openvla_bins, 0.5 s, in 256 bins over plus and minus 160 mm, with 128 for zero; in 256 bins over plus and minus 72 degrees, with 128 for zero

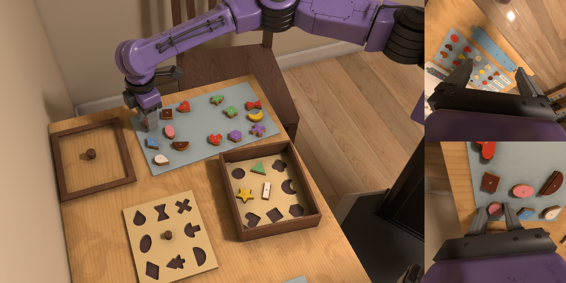R -165 -57 1133, 0 61 79, 56 66 -50, 39. L 318 255 644, 0 61 80, 80 47 -36, 94. Base. Camera 1694, 0 -61 -80

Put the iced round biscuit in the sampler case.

128 128 129 128 128 128 65 128 128 128 128 128 128 255 128 128 128
